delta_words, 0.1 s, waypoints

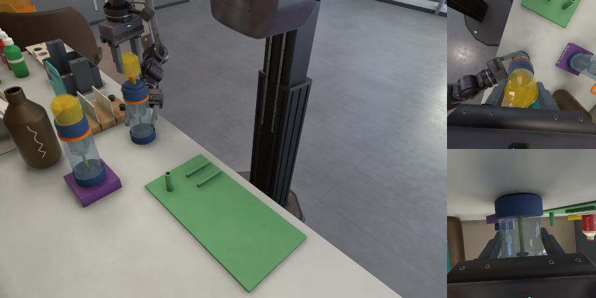R -255 588 816, -5 34 -94, 100 0 -6, 70. L -255 393 820, 0 100 0, -49 0 -87, 55. Base. Camera 1454, 1 65 76, 100 -1 0

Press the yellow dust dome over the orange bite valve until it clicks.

R right 0 ccw 1 close 10 L right 2 down 5 away 1 tipaway 0 close 6 B500500500
